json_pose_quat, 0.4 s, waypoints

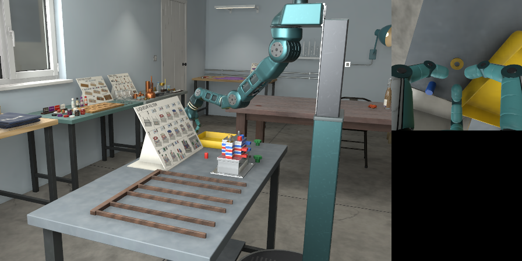R 604 -240 835, 0 0 -100, -100 2 0, 29, tips 0 -23 137, 20 11 136, -20 11 136. Base. Camera -158 1620 1316, 36 -91 -22, -93 -37 1
{"arm": {"position": [0.604, -0.240, 0.835], "rotation": [0.002, 0.701, -0.713, -0.001], "gripper": 0.029, "thumb": [0.000, -0.023, 0.137], "index": [0.020, 0.011, 0.136], "middle": [-0.020, 0.011, 0.136]}, "base": [0.000, 0.000, 0.000]}

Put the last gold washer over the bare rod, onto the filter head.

{"arm": {"position": [0.604, -0.244, 0.797], "gripper": 0.030, "index": [0.020, 0.012, 0.136]}}
